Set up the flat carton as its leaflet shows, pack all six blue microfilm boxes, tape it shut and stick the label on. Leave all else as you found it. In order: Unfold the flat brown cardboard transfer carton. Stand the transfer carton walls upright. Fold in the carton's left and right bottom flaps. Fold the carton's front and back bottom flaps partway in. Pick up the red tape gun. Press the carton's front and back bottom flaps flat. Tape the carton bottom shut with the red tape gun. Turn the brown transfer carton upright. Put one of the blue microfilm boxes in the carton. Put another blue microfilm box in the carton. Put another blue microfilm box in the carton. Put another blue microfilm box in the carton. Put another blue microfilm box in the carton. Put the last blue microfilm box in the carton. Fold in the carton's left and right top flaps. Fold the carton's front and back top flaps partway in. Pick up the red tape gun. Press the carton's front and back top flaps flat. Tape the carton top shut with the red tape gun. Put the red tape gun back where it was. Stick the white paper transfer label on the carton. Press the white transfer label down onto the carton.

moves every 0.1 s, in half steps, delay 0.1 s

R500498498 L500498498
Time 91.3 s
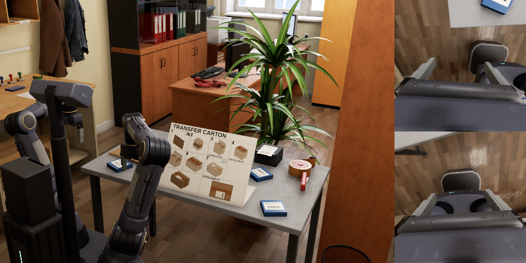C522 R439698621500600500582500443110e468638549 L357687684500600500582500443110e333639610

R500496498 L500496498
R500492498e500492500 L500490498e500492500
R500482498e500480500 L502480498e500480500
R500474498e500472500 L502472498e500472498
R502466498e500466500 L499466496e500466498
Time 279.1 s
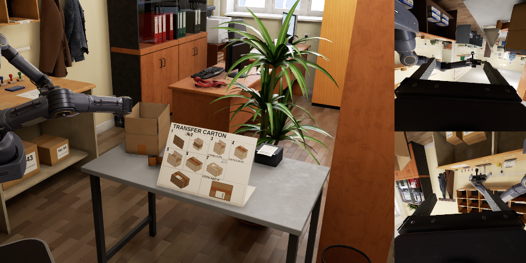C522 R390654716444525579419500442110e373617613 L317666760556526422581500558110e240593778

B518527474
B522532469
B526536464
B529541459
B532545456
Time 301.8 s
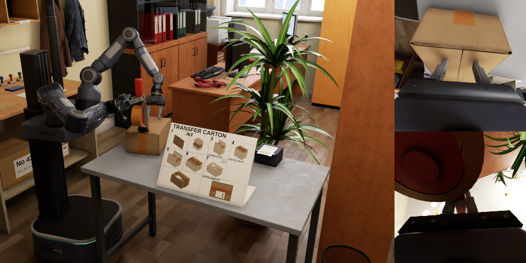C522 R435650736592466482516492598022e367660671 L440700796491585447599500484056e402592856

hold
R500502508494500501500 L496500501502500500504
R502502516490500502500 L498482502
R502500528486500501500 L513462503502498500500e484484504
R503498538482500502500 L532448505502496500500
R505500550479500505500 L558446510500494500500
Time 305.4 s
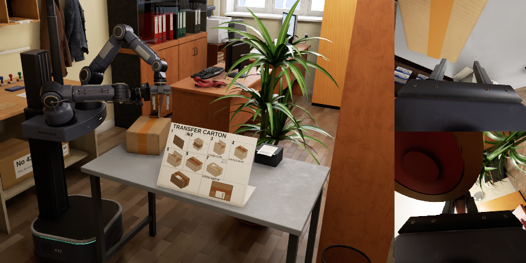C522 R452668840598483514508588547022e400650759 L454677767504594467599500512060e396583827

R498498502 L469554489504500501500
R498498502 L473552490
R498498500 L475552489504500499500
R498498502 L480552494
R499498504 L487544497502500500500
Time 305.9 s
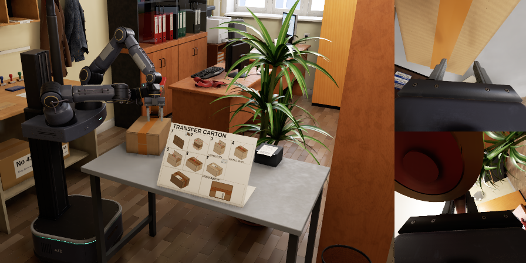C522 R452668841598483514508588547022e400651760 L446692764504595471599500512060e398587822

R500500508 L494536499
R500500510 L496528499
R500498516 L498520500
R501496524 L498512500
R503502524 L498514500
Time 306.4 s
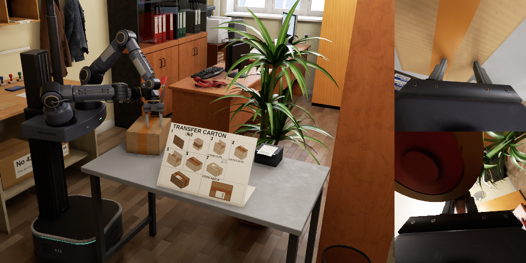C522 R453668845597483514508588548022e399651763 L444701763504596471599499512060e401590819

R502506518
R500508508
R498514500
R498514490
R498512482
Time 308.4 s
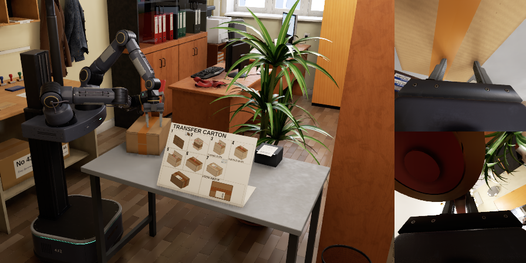C522 R452675838597476508511570571022e398658763 L444701763504596471599500512060e401590819

R495480470516500496500
R496490482
hold
hold
hold
R503506522486500501500 L498494500
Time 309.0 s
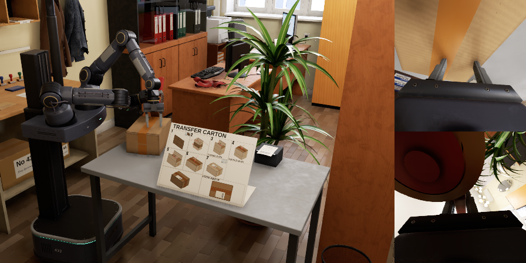C522 R451672833596473505513560579022e400658758 L444701763504596471599500512060e401590819

R506510546478500503500 L500472500
R504502554476500503500 L509436504498500500500
R502496545477500505500 L520414508496500499500
R500486529482500504500 L527418510496500499500
R501474514486500501500 L529430510496500499500
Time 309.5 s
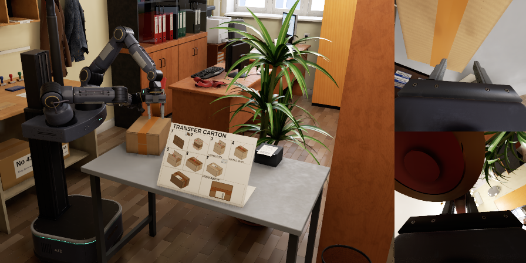C522 R453673843597476509511572568022e397656766 L447689765504595470599500512060e397586823

R500468508488498501500 L533432511496500499500
R498468509490498500500 L531436511496502499500e502496526
R497466507490500502500 L532438513494500499500
R499464504490500502500 L533444517494500499500
R498466502492500500500 L532446515494500499500
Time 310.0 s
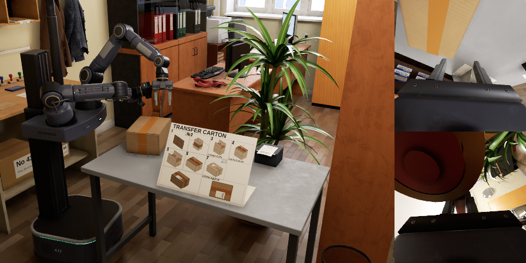C522 R453665847597479512510579560022e397650767 L457669769504593465599500512060e396583830

R498464498492500500500 L535446517494500499500
R496464491 L541452528494500499500
R495464477 L550460538491500498500
R490470449 L554470549489502498500
R487474425502500500500 L552478556489502498500
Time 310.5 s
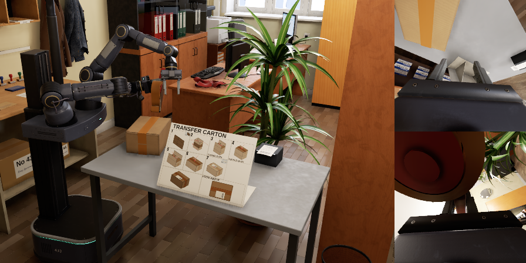C522 R452656844597480513509581557022e398643763 L470657777505591458599500512060e398585835

R487480423 L540484548491502498500
R487484433502502498500 L527490539494502499500
R488486439503502497500 L522492536494500499500
R488486437504500499500 L521492536496500499500
R485478425506500499500 L521488547496502499500
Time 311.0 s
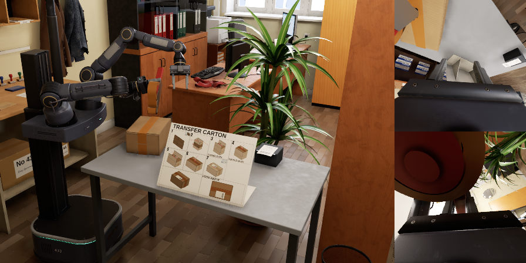C522 R450652825597479511510579560022e401638746 L480653790505587451599500510060e403589841

R484472413506500499500 L520486553496504499500
R493470426 L506490538500510498500
R504466438498496498500e488480427 L491496516503514497500
R518456434490490500500e476466401 L481500508505518495500
R530450424484484500500e457442383 L476500510505522493500
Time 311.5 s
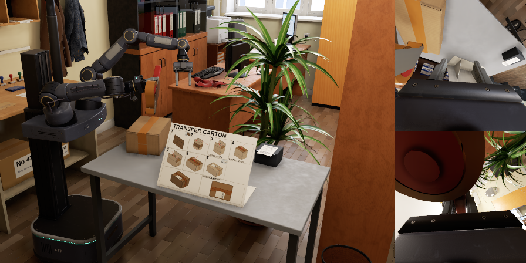C522 R449645805597479514508578562022e400633726 L482652800502587450600498502060e405592846

R528456424478478501500 L474498510505526493500
R523468431472476504500 L472498512507526494500
R514482437468478505500 L474500512507526494500
R507492441468480505500 L474498512505528493500
R500502445469480509500 L473498514506528492500
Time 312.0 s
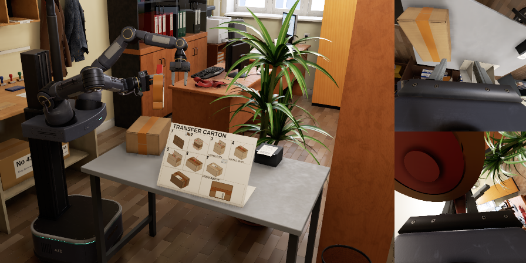C522 R455636788593486535496589546022e383617696 L477652802497589454598493480060e402590847

R492510446470480511500 L475498516506526492500
R484516446468480511500 L474500514506526492500
R480522449468482511500 L474500514505526495500
R476530448471484515500 L474500514505528495500
R473536445469484517500 L475500516506528492500
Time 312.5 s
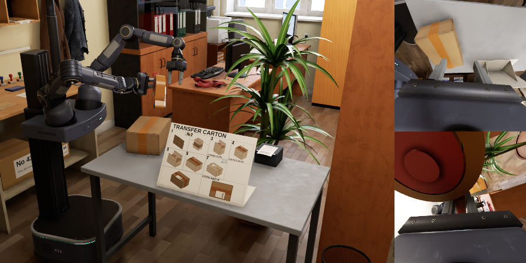C522 R453641771584510554479597514022e363605682 L470652807491592461587488452060e399587849

R469540444469484517500 L473498516506528492500
R464542442469484517500 L473498514506528492500
R462544441471484519500 L475500516506526492500
R461546437472486521500 L477500515506526492500
R457548436472486521500 L475500516507526494500
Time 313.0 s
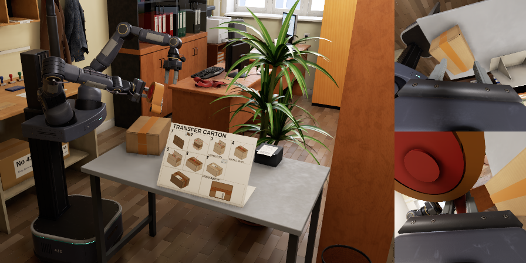C522 R444653755570540559462591484022e347601676 L463652811489595470571486431060e395584851

R454548434472486521500 L475498516505526495500
R452548431474486522500 L476498514505528493500
R451546427477486524500e469504489 L477500515506528492500
R447546422475486526500e473506490 L475500516506528492500
R445544420477484526500e478500495 L477500515507526494500
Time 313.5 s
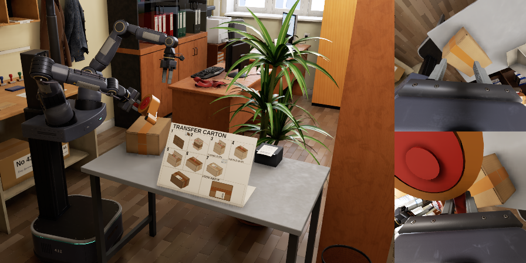C522 R431667736550567555447574459022e336600672 L457652815488597478549486414060e391582853

R444544416479484525500e483498498 L477498515507526494500
R446544416479484523500 L477498515505526493500
R449544411479484523500 L477498515505526493500
R453542410481482523500 L477500515507526494500
R457546409483480522500 L477500515506528492500
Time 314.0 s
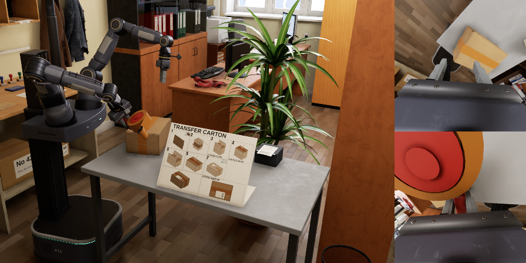C522 R417680712522586546440550438022e332601671 L451652819490599486525489404060e385579855

R462552406481480523500e521532483 L477500515506528492500
R467552409480478521500e529536483 L477498517506526492500
R472550414480478519500 L477498515505526495500
R475544416480476519500 L477498517505526495500
R473538418480476521500 L477500517506526492500
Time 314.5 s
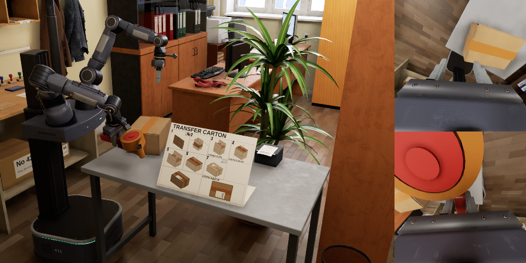C522 R407695686493594533446524419022e337608667 L445653823494600494498494400060e379576857

R472528422480478521500 L479500515506526492500
R473522426480478521500 L481498515505524495500
R481518443485482516500 L484498512503520495500
R486514458488486511500e518522496 L486500511503516495500
R493506479493492504500e509516496
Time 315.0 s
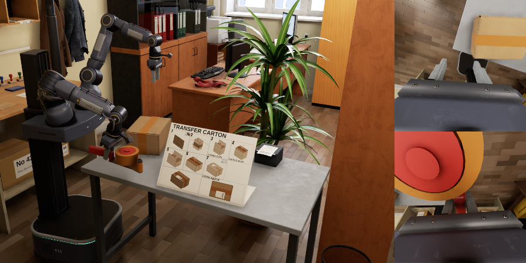C522 R400702667470594515460502408022e346614667 L441653827500600500476500403060e372574859

Re504504499 L497498503500502500500
hold
hold
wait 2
R500498502
R500498502501500496500
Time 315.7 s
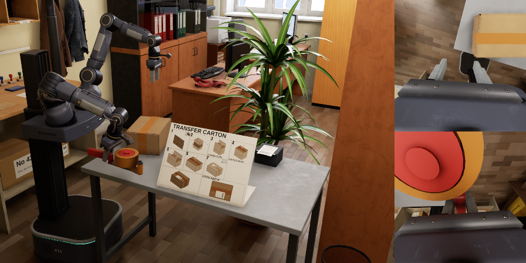C522 R399703665468594512462499407022e347616667 L440653827500600500474500404060e371573860

hold
hold
hold
B498498499
B493491495
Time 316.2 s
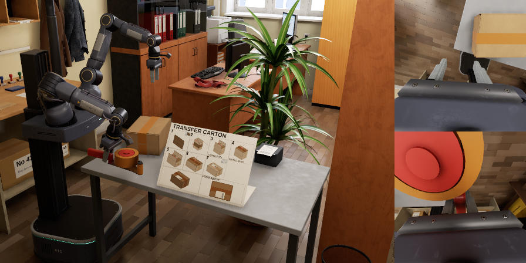C522 R400703665469594513462500407022e347616667 L440653827500600500474500403060e371573860

B486481489
B478472484
L493496497 B472465480
B466458476
B463454473
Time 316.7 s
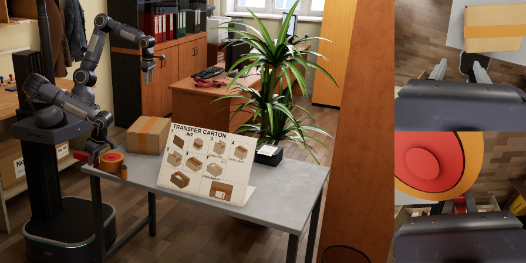C522 R382703653469594514458500409022e329616657 L430653813500600500469500405060e362573848

B462453472
B460451471
R500496502 B461452472
B464456474
B468461476
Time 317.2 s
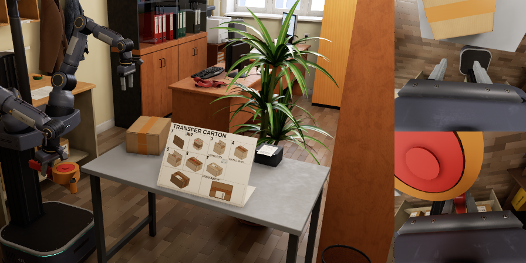C522 R339703627471594518449500414022e287616637 L403652781500600500459500409060e341573824

L501500504 B475468481
B482476486
B489485491
hold
B500498502
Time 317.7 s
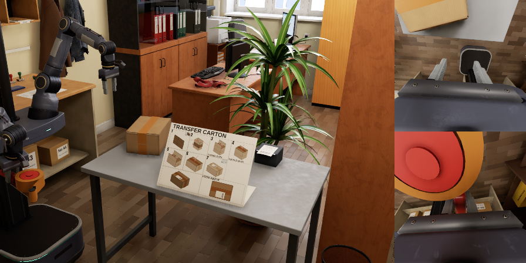C522 R313704614472594520443500418022e261616627 L387653764500600500454500411060e327573810

B502496505
B504492507
B506489509
B508486512
B510483515
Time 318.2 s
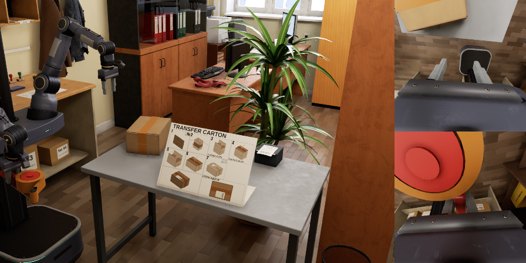C522 R314703612472594519445500417022e263616624 L386653763500600500455500411060e325573808

B511480518
B513477520
B514474522
B516472525
B518470527
